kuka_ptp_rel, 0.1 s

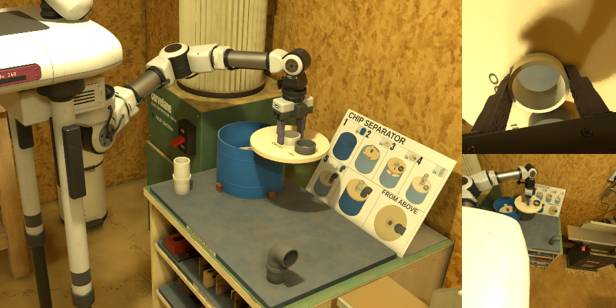R joints -23 105 84 87 75 96 30, 753 -211 259, 1 -1 -100, 99 -11 1, 59. Torso joints 632. Base. Camera -351 -1278 963, 57 69 -45, 78 -62 4

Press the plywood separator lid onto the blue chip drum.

PTP_REL {A1 -2.94, A2 -0.14, A3 -0.44, A4 1.08, A5 0.00, A6 0.14, A7 1.79}
GRIP(48.7)
